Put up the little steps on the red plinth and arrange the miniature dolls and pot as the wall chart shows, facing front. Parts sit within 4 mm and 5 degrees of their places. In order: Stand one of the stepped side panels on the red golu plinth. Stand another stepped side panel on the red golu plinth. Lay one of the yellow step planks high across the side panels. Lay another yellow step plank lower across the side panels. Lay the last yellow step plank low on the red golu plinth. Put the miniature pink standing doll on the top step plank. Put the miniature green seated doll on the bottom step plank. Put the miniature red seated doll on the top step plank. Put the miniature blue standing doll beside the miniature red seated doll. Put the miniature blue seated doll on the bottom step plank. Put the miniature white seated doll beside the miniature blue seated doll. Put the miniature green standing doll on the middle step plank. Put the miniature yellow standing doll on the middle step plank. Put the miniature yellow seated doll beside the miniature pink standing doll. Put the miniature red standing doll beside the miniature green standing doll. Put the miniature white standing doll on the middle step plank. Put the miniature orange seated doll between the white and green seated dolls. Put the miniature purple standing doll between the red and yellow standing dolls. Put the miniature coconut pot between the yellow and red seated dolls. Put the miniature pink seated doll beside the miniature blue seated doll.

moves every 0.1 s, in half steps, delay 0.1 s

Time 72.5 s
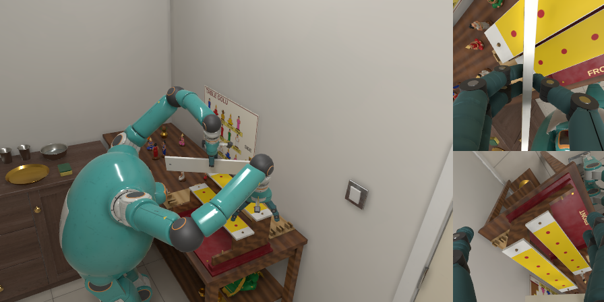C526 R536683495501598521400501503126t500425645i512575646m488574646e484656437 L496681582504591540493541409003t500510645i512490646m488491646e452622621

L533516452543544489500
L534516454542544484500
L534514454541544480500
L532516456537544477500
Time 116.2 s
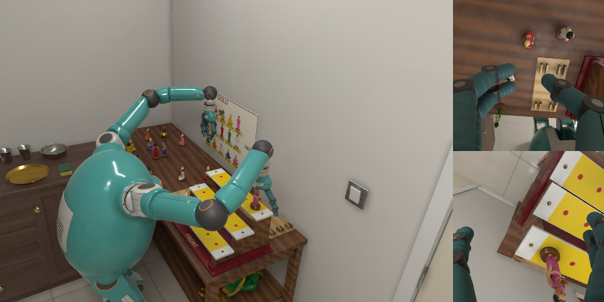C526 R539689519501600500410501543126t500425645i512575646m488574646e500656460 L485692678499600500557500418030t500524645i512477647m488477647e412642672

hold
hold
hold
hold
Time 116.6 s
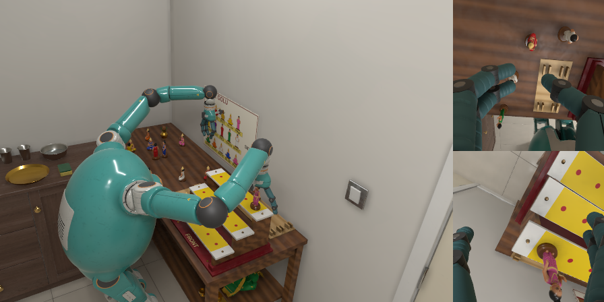C526 R539689521500600500410500543126t500425645i512575646m488574646e500656462 L485692679499600500557500418030t500524645i512477647m488477647e411642675

hold
L500512502t500501500i500499500m500499500
L500524500
L500548500500502500500
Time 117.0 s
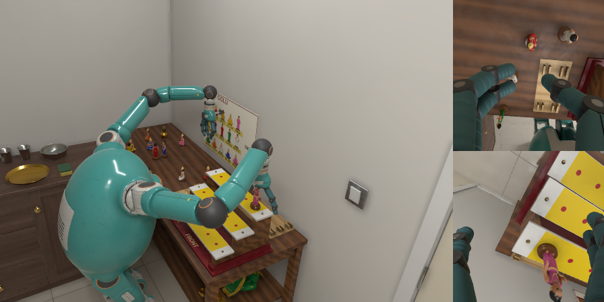C526 R539689521500600500410500543126t500425645i512575646m488574646e500656462 L485693679499600500557501417030t500524645i512477647m488477647e411643675

L500568500500504500500
L498584500500504500500
L498588500500504498500
L498586500500504498500
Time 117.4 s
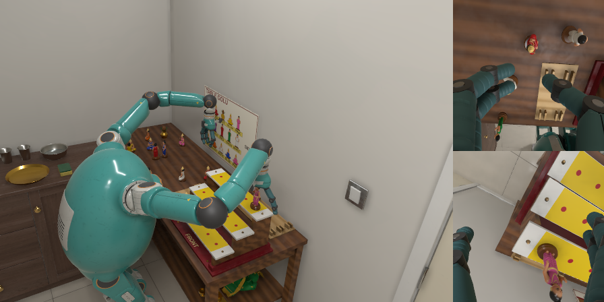C526 R539689521500600500410500543126t500425645i512575646m488574646e500656462 L485706679499600500555501416031t500525645i512476647m488476647e411648678

L500576500498504500500e502524509
L500554500e503516505
L500532498500502500500
L500514500
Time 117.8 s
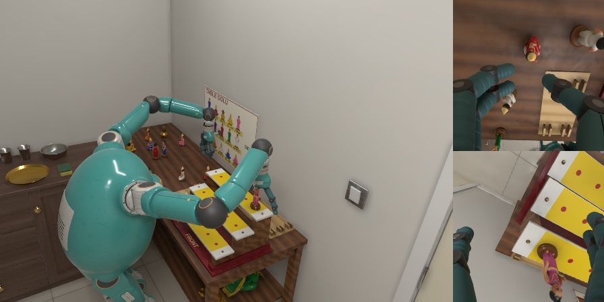C526 R539689521500600500410500543126t500425645i512575646m488574646e500656462 L485722679499600499553500415031t500525645i512476647m488476647e411654680

L500504500
hold
hold
L502516498
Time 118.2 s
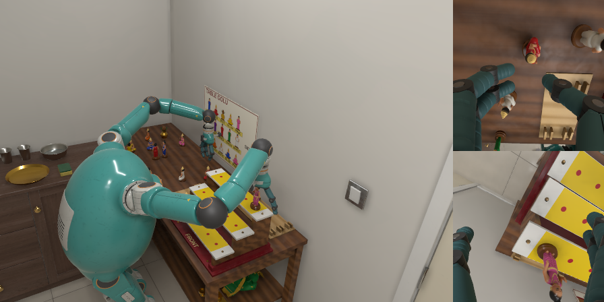C526 R539689521501600500410500543126t500425645i512575646m488574646e500656462 L485724679500600500552500415031t500525645i512476647m488476647e411655681

L504534499
L506554499
L507564497500498498500
L504570499
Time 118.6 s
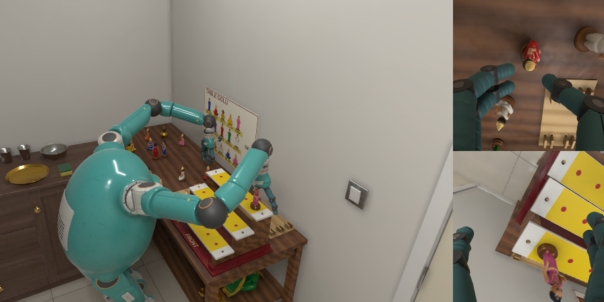C526 R539689521500600500410500543126t500425645i512575646m488574646e500656462 L486733679500600500552500415031t500525645i512476647m488476647e412658681

L502564500
L500552500
L500538500
L500522500
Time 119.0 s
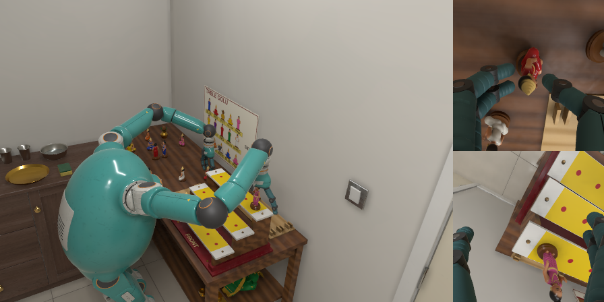C526 R539689521500600500410500543126t500425645i512575646m488574646e500656462 L486745679500600500553500415031t500525645i512476647m488476647e414664682

hold
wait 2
Lt500495500i500506500m500505500
hold
Lt500495500m500505500
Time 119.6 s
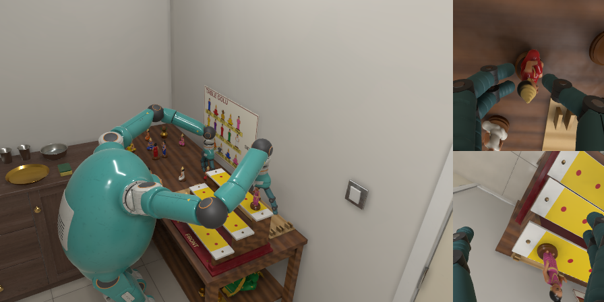C526 R539689521500600500410500543126t500425645i512575646m488574646e500656462 L486747679500600500553500415027t500523645i512478647m488478647e415666682

Lt500495500i500506500m500505500
Lt500495500i500506500m500505500
Lt500495500i500506500m500505500
Lt500495500i500506500m500505500
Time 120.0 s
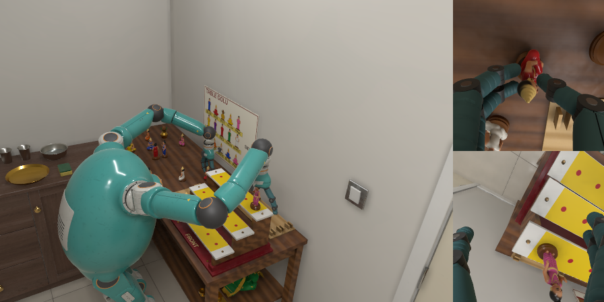C526 R539689521500600500410500543126t500425645i512575646m488574646e500656462 L486747679500600500553500415016t500517645i512484647m488483647e415666682

Lt500495500i500506500m500505500
Lt500495500i500506500m500505500
Lt500499499i500502499m500501499
Lt500495497i500504497m500504498
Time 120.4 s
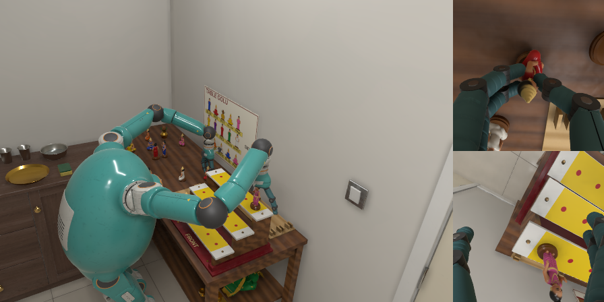C526 R539689521500600500410500543126t500425645i512575646m488574646e500656462 L486747679500600500553500415008t500513646i512489648m488487647e415665682

Lt500491496i500507496m500507497
Lt500489495i500509496m500508497
Li500508497
L500492500
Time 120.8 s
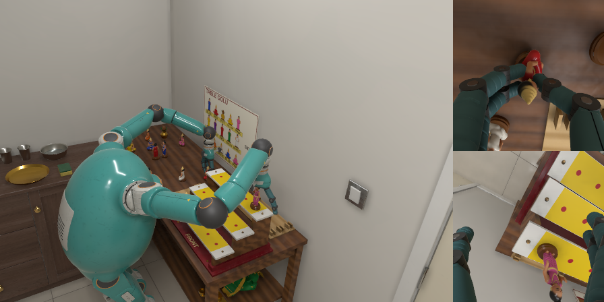C526 R539689521500600500410500543126t500425645i512575646m488574646e500656462 L486747679500600500553500415006t500512645i512490646m488488646e415666682

L500478500
L501456496500502500500
L500434490500506500500e495462493
L504424472500514500500
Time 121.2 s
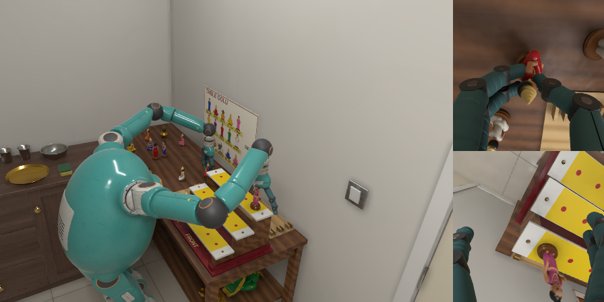C526 R539689521500600500410500543126t500425645i512575646m488574646e500656462 L486741678500600500552500415006t500512645i512490646m488488646e414663682

L509422447500524500500
L511428429500532502500
L514428423500534502500
L514428425500534500500
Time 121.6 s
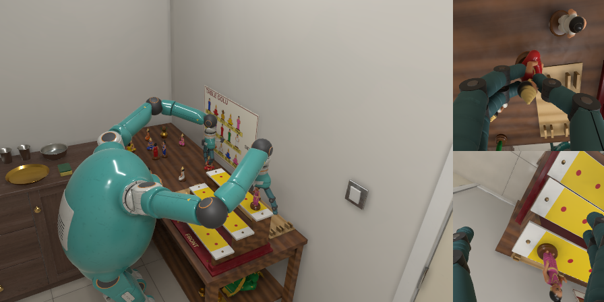C526 R539689521500600500410500543126t500425645i512575646m488574646e500656462 L488724666500600500535500406006t500512645i512490646m488488646e414655679

L512426425500534500500
L512428425500536500500
L512428425500536500500
L512428425500534502500e527462461
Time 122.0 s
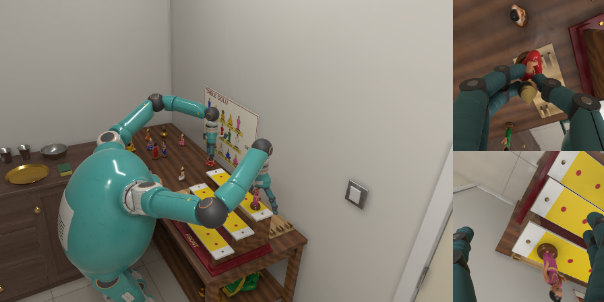C526 R539689521500600500410500543126t500425645i512575646m488574646e500656462 L491706648500600500505500400006t500512645i512490646m488488646e420646672

L514428425500534502500
L514430425500534500500
L512428425500534500500
L512432423500536500500
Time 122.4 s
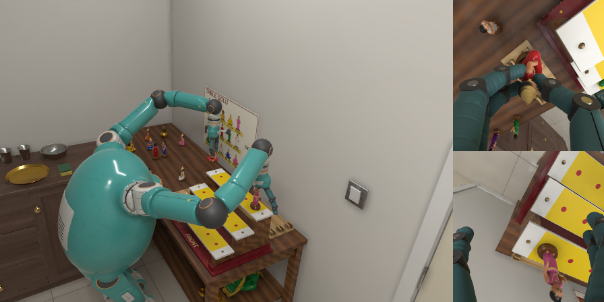C526 R539689521501600500410500543126t500425645i512575646m488574646e500656462 L494691631500600500480500402006t500512645i512490646m488488646e426639662

L513438417500538500500
L515448411500542500500
L516462405500544500500
L517480401500546500500e538490434
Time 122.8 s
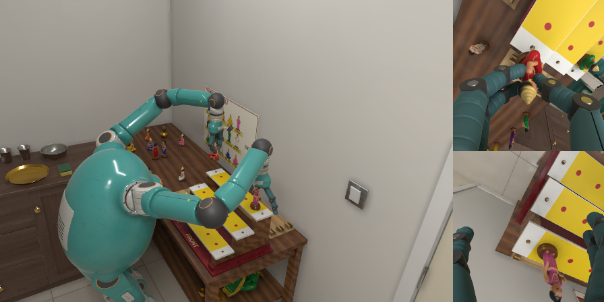C526 R539689521500600500410500543126t500425645i512575646m488574646e500656462 L497679612500600500450500413006t500512645i512490646m488488646e434635650

L517496399500546500500e539496433
L517504401500546500500e536502434
L518512406500544500500
L515508421500536500500
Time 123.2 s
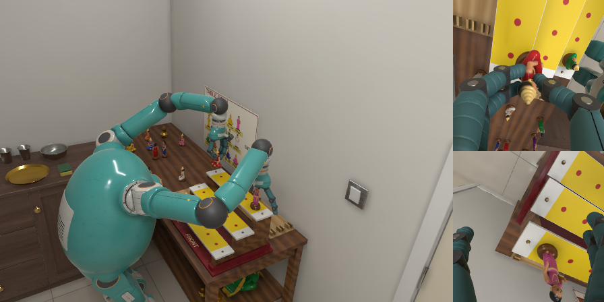C526 R539689521500600500410500543126t500425645i512575646m488574646e500656462 L500679593500600500426500432006t500512645i512490646m488488646e440635639

L509508447498526500500
L504504472498514500500
L500502490
L500498498
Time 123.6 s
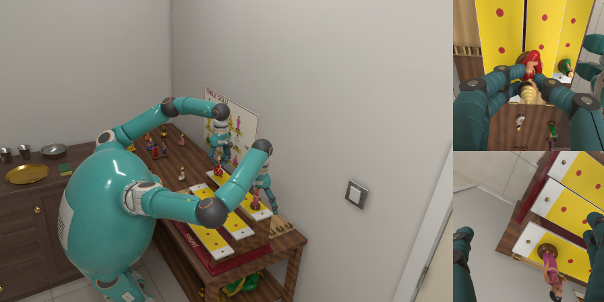C526 R539689521500600500410500543126t500425645i512575646m488574646e500656462 L501681583500600500416500446006t500512645i512490646m488488646e444637629

hold
hold
L509508506
L520520512500498500500
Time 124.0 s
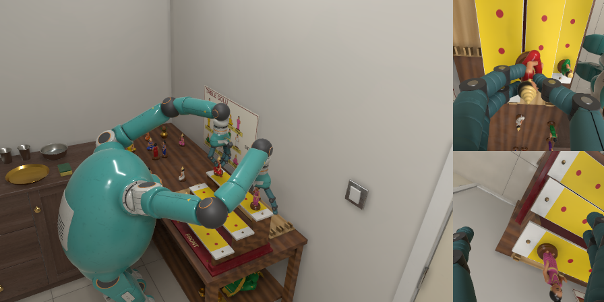C526 R539689521500600500410500543126t500425645i512575646m488574646e500656462 L502681583500600500416500445006t500512645i512490646m488488646e444637629

L533534519500496500500
L542542523500496500500
L544542524500496500500
L539540520500496500500
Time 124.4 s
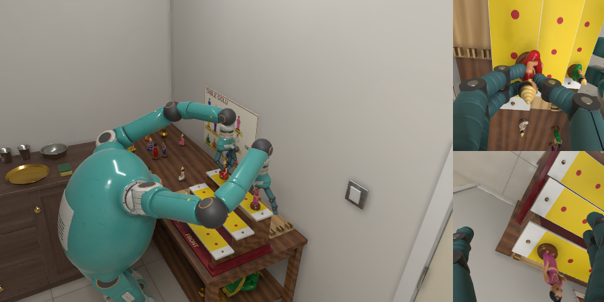C526 R539689521500600500410500543126t500425645i512575646m488574646e500656462 L510689588499600500418499443006t500512645i512490646m488488646e448643628

L524534513t500491496m500508496
L511528506500498500500
L504522503
L502518500
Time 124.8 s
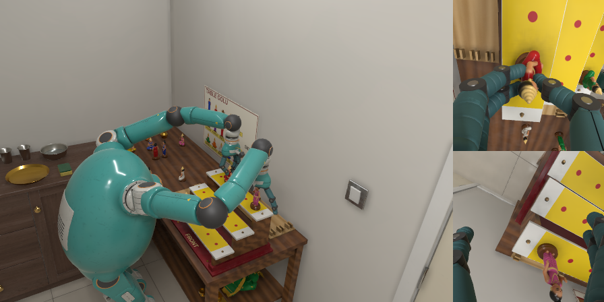C526 R539689521501600500410500543126t500425645i512575646m488574646e500656462 L514695590499600499419499442006t500512645i512490646m488489646e450647627

hold
hold
hold
hold
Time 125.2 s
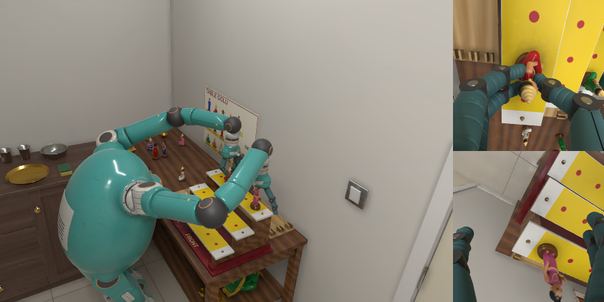C526 R539689521500600500410500543126t500425645i512575646m488574646e500656462 L514697590499600499419499442006t500512645i512490646m488488646e450648628

L500500500t500493497i500506498m500506498
Lt500498499i500502499m500502499
Lt500501500i500499500m500499500
Lt500502500i500498500m500498500
Lt500503500i500497500m500497500
Lt500504500i500496500m500496500
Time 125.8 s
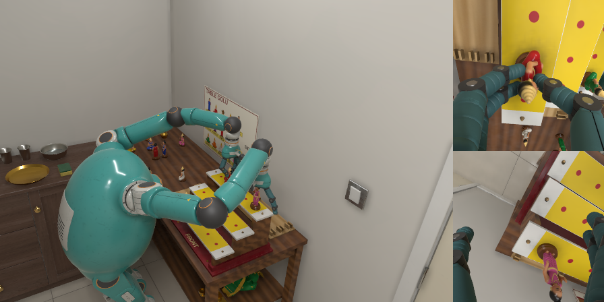C526 R539689521500600500410500543126t500425645i512575646m488574646e500656462 L514697590499600499419499442009t500514645i512488647m488487646e450648628

Lt500509500i500489500m500491500
hold
Li500493500
hold
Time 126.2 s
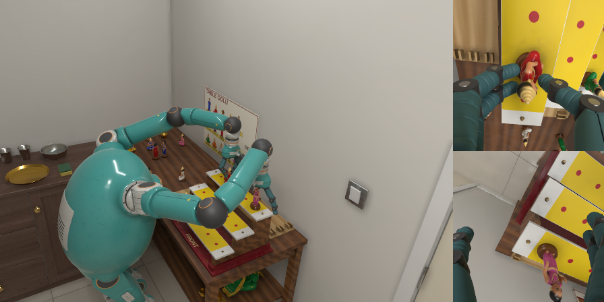C526 R539689521500600500410500543126t500425645i512575646m488574646e500656462 L514697590499600499419499442024t500521645i512480647m488480646e450648628

L500498500
L500486500
L500470500
L498448500
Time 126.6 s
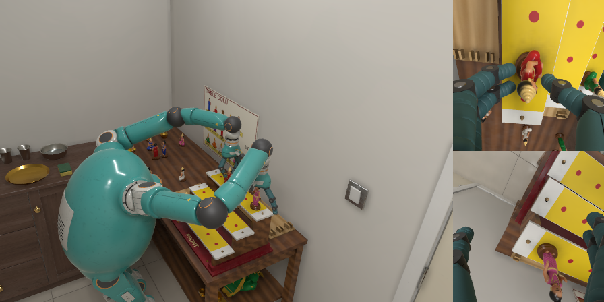C526 R539689521500600500410500543126t500425645i512575646m488574646e500656462 L514696590499600499419499442029t500523645i512477647m488477646e450647627

L498434500t500501501
L494444507500494500500
L488466520500488500500
L475490540500476500500
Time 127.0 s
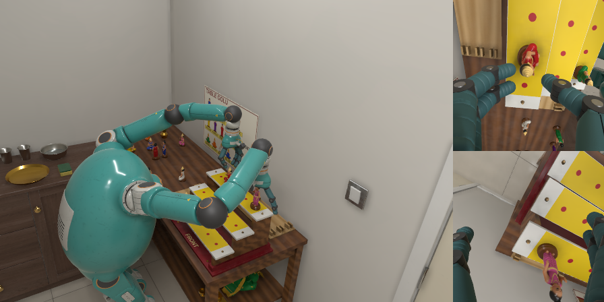C526 R539689521501600500410500543126t500425645i512575646m488574646e500656462 L513684590499600499420499440030t500524646i512477647m488477646e449642624

L463508558500464500500e468480575
L452520574500454500500
L446522581500448500500
L443528584500446500500
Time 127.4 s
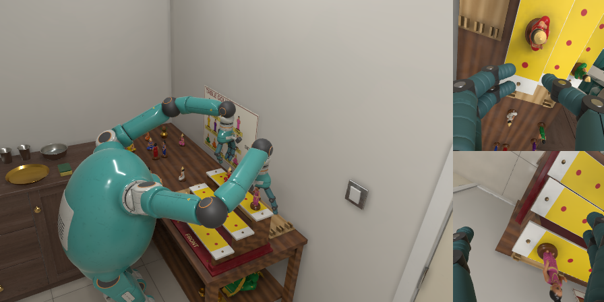C526 R539689521501600500410500543126t500425645i512575646m488574646e499655462 L506684602500600500437500422030t500524646i512477647m488477646e442638639

L443526586500446500500
L443524586500446500500
L443524586500446502500e432498570
L445524585498446502500e430496561
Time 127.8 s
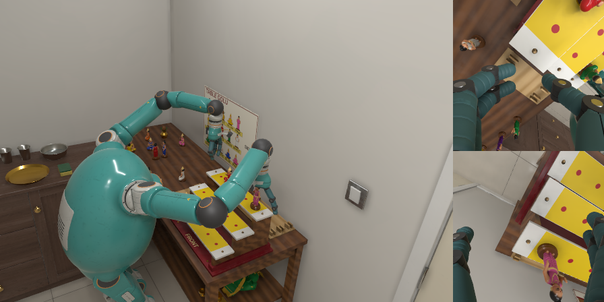C526 R539689521500600500410500543126t500425645i512575646m488574646e499655462 L494690620500600500473500404030t500524646i512477647m488477646e429638658

L445522585500446500500
L443520584500446500500
L443526586500446500500
L443526586500446502500
